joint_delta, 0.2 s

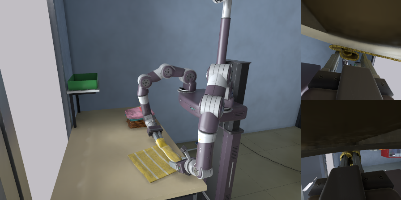R joints 5 76 26 90 -98 -66 162, 316 -9 34, -12 92 -37, -98 -16 -9, 15. L joints 46 56 65 56 -130 -66 -174, 293 203 27, 10 -89 -43, 99 14 -6, 66. Torso joints 792. Base. Camera 665 966 639, -26 -92 -30, -96 28 0

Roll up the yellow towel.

L502499501500498500500498 B500500500
